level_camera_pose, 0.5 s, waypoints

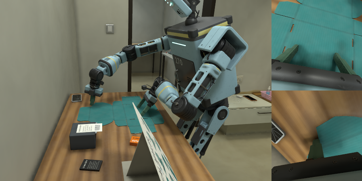R -286 540 1273, -19 98 4, 96 20 -18, 0. L 44 535 1179, -58 81 -9, -16 0 99, 109. Base. Camera 1333, 1 33 95, 100 -2 0
R429635568481598504596520482000 L511634545442581491484500599109 B500500500

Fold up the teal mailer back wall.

R430629568482598503597519482000 L511637545443582491484500599110
